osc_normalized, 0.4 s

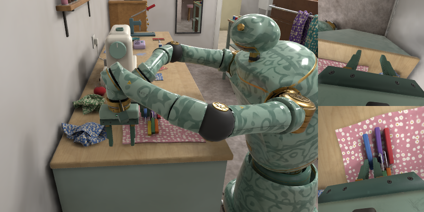R 614 -59 161, -1 -34 -94, -100 2 0, 13. L 692 224 218, 0 0 -100, 100 -2 0, 56. Base. Camera 623 902 686, -6 -89 -46, -100 7 0

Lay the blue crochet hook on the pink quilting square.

[-0.003, -0.004, 0.000, 0.000, 0.000, 0.000, 0.49, 0.003, 0.001, -0.002, 0.000, 0.000, 0.000, -0.01, 0.000, 0.000, 0.000]
